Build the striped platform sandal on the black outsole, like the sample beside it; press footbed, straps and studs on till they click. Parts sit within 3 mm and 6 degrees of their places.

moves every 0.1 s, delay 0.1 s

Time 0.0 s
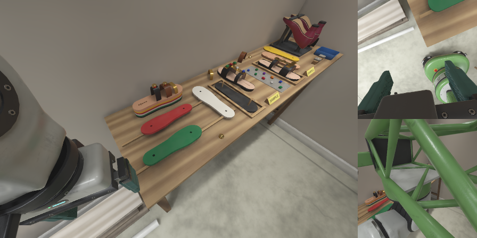C552 R470568258500600500593500538094e477519177 E478552

hold
E495507
E484522
E475535
E476533
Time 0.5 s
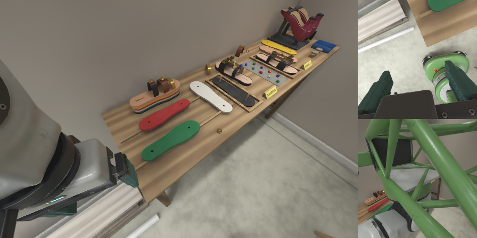C556 R468567258500600500591500543094e480518177 E475556

hold
hold
hold
hold
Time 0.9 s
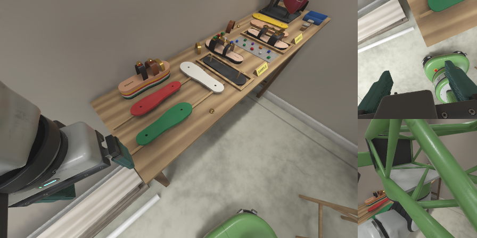C560 R467566257500600500588500547094e483517177 E472560

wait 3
B502499497
B507497490
B513493481
B520490472
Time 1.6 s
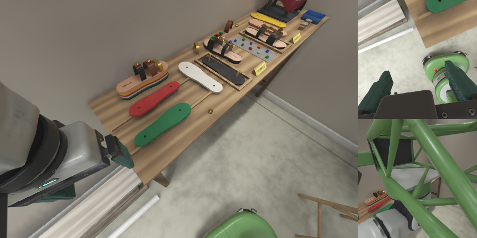C560 R467566257500600500588500547094e483517179 E472560

B525487464
B530484456
B534482450
B538480445
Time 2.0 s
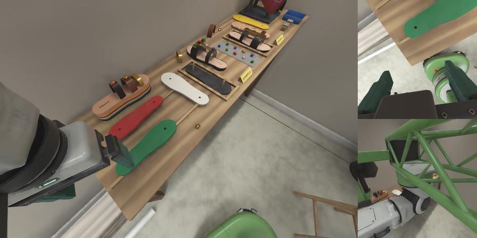C560 R467566257500600500588500547094e483517181 E472560

B540478442
B541477441
B540478441
B539479442
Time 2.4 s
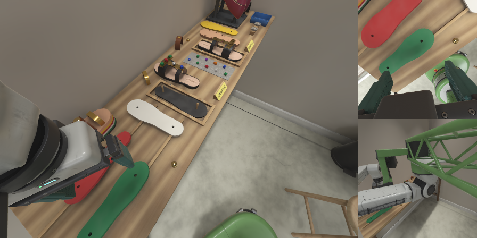C560 R467566257500600500588500547094e483517182 E472560

B537480445
B534482451
B530484457
B525487464
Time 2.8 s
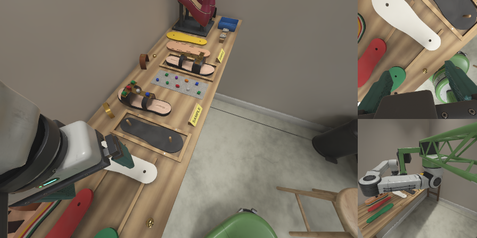C560 R467566257500600500588500547094e483517180 E472560

B519490473
B512494482
B505497492
hold
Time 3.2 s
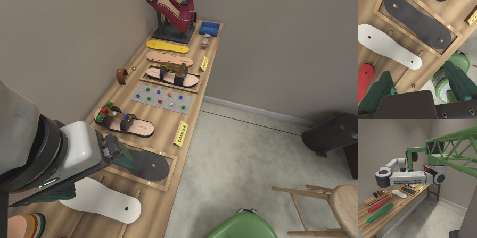C560 R467566257500600500588500547094e483517177 E472560

hold
hold
R498502493500495500480
R495506483499488501500
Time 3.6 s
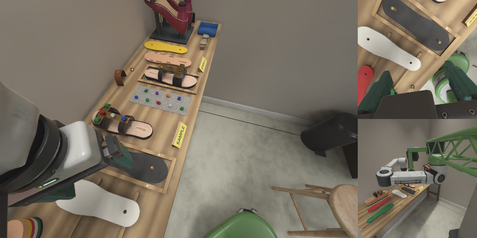C560 R467566257500600500588500548094e484517176 E472560

R491512468499477502500
R487517455498467502500e526506468
R484520445498460502500e532505465
R483522441497458502500e532505469
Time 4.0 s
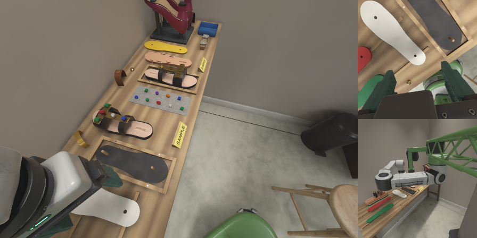C560 R463572242498600497564503577074e494519164 E472560

R483522440496457502500
R484522440496456501500
R484522440496456500500
R484522440496456500500e521508485
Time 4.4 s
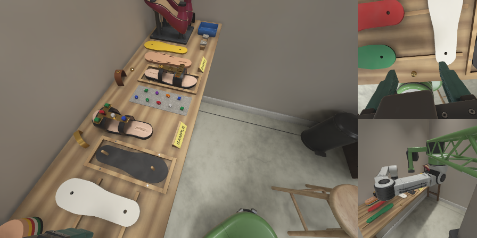C560 R456581217500600492505508600074e506524154 E472560

R485522440496457499500e518507488
R485522440496457499500e514507490
R485522441496457498500
R485521442496457498500
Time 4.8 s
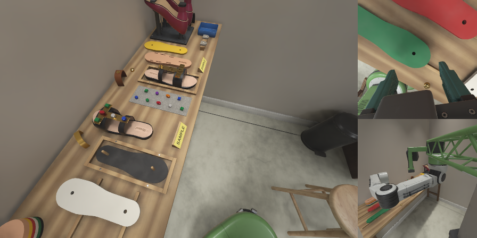C560 R449590191508599489445514583074e512527150 E472560

R486521445497459498500
R488519451498463498500e499510501
R491514464499472498500
R493508477499483499500
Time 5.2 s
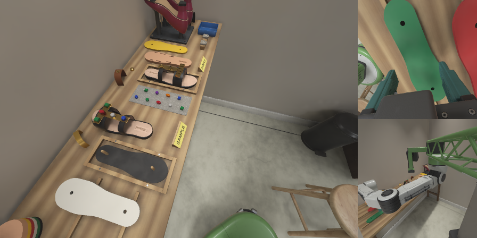C560 R444599169518598493410519539074e512532150 E472560

R497504490499492500500
hold
hold
hold
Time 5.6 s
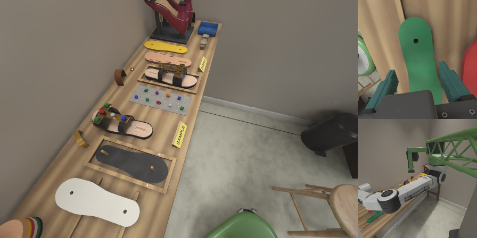C560 R443600165519598494406520529074e511533151 E472560

hold
hold
R500499500
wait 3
R501507502
R501514503
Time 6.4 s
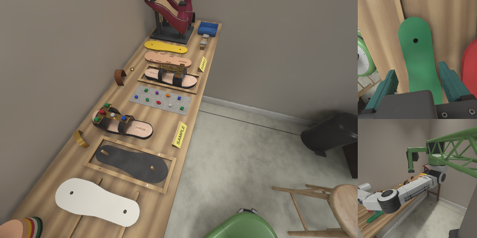C560 R443600165519598494406520529074e511533151 E472560

R501517502
R501516501
R501513501
R500508501
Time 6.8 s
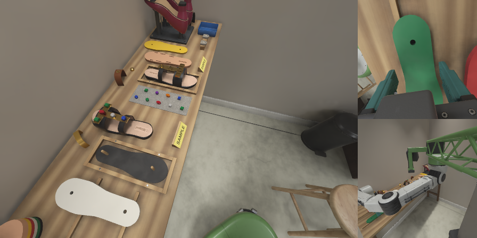C560 R443607166519598494406520529074e511537151 E472560

R500503500
hold
hold
R500499500500501500477
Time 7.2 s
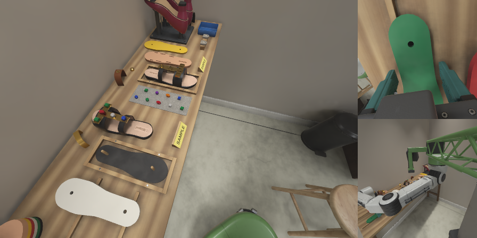C560 R443609166519598494406520529074e511538151 E472560

hold
hold
hold
hold
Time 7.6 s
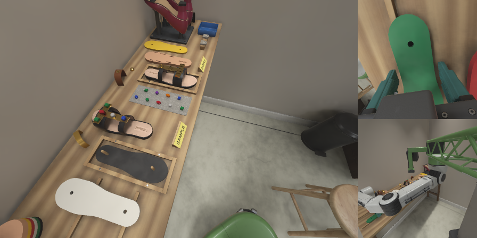C560 R443609166519598494407520530063e511538151 E472560

hold
hold
hold
R500491501
R501481504500502500500
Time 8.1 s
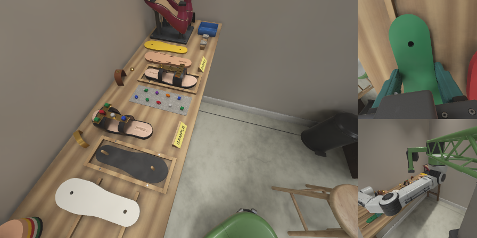C560 R443608166519598494407520530061e511537151 E472560

R503474518501510501500e500484498
R506474534501519502500e501483498
R508481550502528503500e498489500
R510490559503533503500e494495503
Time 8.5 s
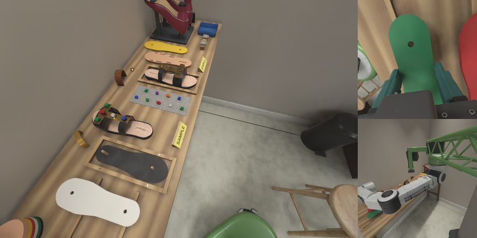C560 R445599176515598491414517547061e511532151 E472560

R510496564503536503500e490500506
R510497565504536503500e486500509
R511499565505536502500e482501512
R511499566505536502500
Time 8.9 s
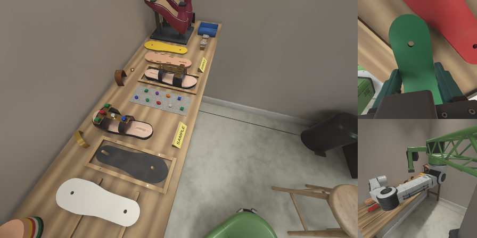C560 R449597203506599491448511585061e506532154 E472560

R511499566505536502500
R511499565505536501500
R512499563505534500500e471503527
R511499558504531500500
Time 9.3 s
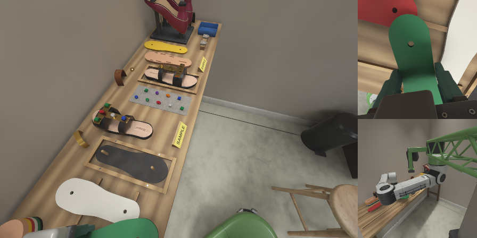C560 R453597230500600496498504600061e494533164 E472560

R508499543503523500500
R505499527503515500500
R502499512502507500500
hold
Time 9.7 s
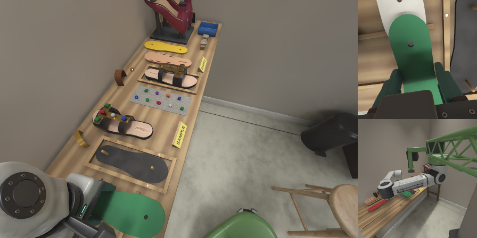C560 R456596246499600500528500596061e488534170 E472560

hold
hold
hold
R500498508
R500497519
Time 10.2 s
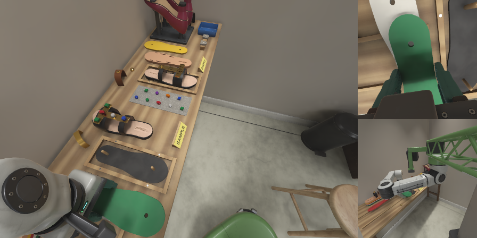C560 R456596247499600501529500596061e488534171 E472560

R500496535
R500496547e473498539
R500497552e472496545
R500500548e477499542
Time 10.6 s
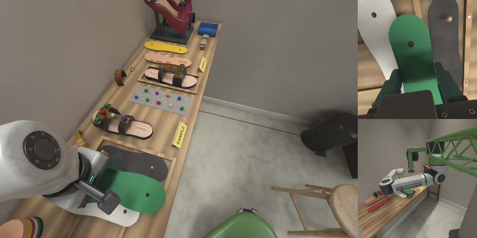C560 R456595263500600500528500596061e477534186 E472560

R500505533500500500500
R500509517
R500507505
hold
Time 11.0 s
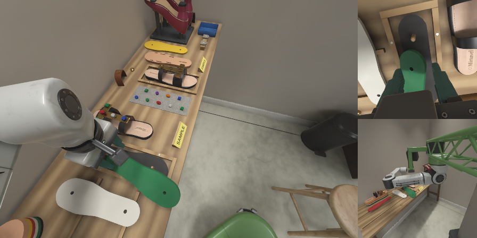C560 R456597275500600500528500596051e473536194 E472560

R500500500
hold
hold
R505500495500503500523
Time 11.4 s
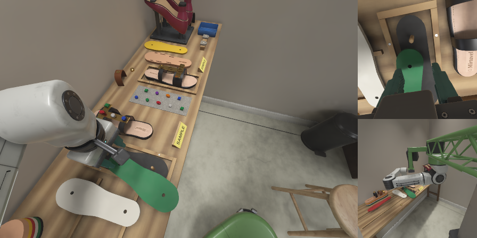C560 R456598275500600500529500596051e473536194 E472560

R511502489500507500500
R520504480500512500500
R525505475500515500500
R522504477500513500500
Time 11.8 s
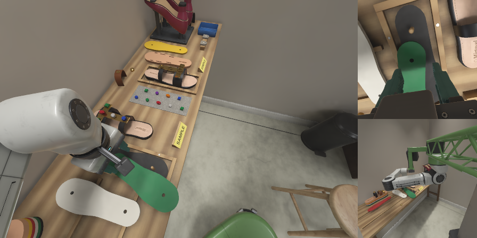C560 R462599269500600500540500592063e478537186 E472560

R515503485499509500500e508498485
R508502493499505499500e503497494
hold
R500500499
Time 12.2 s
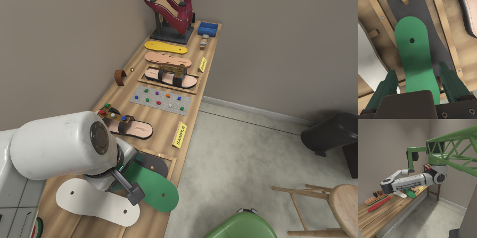C560 R467600264500600500551500586074e480537182 E472560

R500500500500500500500
R500501500
R500506500
R500512500
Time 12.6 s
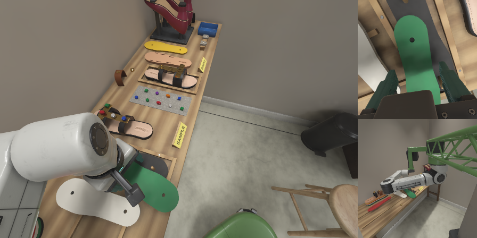C560 R467602263500600500551500586074e480537182 E472560

R500515500
R500515500
R500512500
R500508500
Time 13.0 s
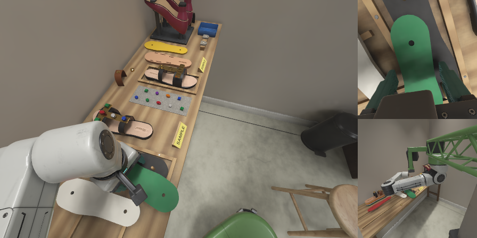C560 R467608263500600500551500586074e480541182 E472560

hold
hold
R500500500500500500477
hold
hold
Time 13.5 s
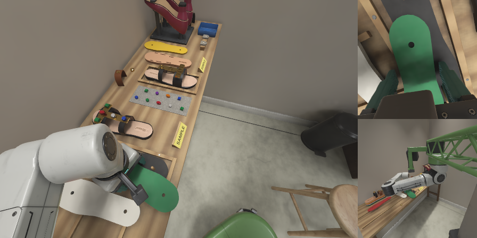C560 R467609263500600500551500586074e480542183 E472560

hold
hold
hold
hold
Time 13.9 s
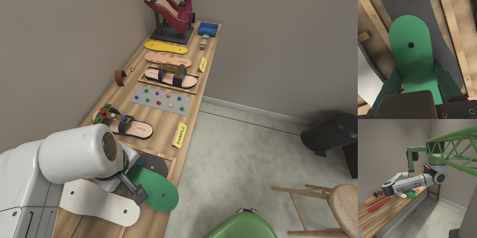C560 R467609263500600500551500586060e480542183 E472560

hold
hold
hold
R501499499
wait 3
R500492500
R499483500
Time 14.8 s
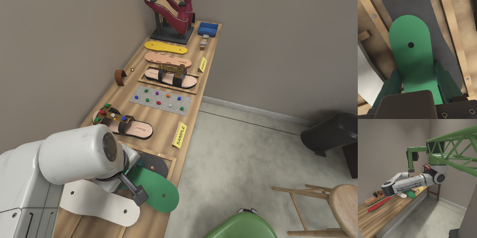C560 R467608263500600500551500586060e481541182 E472560

R498468502500499500500e496480501
R495459505500497500500e494474503
R491463510500494500500
R485477515500491500500
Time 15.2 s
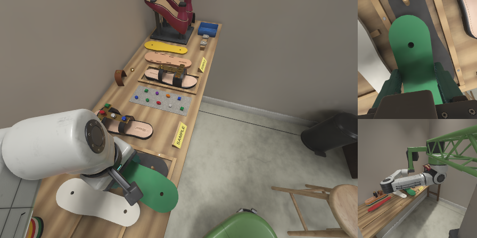C560 R466594265500600500548500588060e478532184 E472560

R479496521500487500500
R476511523500485501500
R482518517500489501500
R491516509500494501500
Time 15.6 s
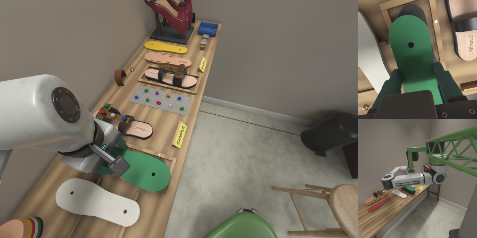C560 R457594273500600500531500595060e474534193 E472560

R497510503
hold
hold
hold
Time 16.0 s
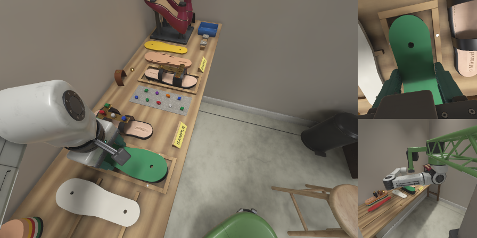C560 R456598274499600500528501596060e474536194 E472560

R500503500e500499499
R500506500
R500507500
R500506500501500499500
R500505500
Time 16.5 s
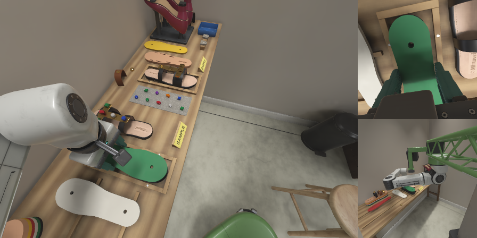C560 R456600275499600500529500596060e474537194 E472560

R500505499500501500500
R501511499
R501516500
R501517500
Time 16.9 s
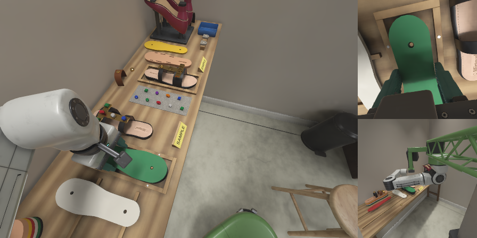C560 R456603274499600500529500596060e474539194 E472560

R500515500
R500509500500499500500
hold
hold
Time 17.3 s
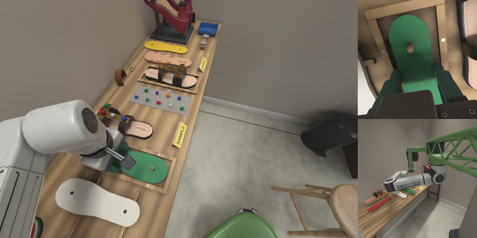C560 R456609274500600500529500596060e474542194 E472560

hold
R500500500500500500510
R500500500500500500506
hold
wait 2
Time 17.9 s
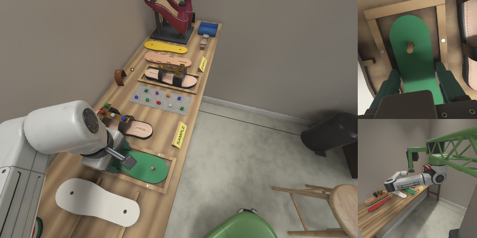C560 R456609274500600500529500596070e474542194 E472560

hold
hold
hold
R500493500e499493500
R500487498e499489498
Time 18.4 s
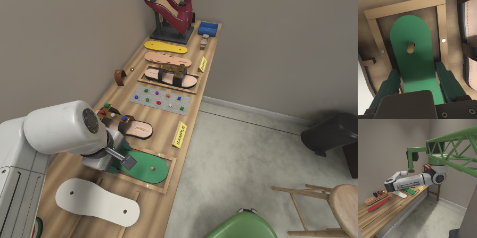C560 R456609274500600500528500596066e474541194 E472560

R500484487
R499486474500500500508
R497488460500499500500
R497492451
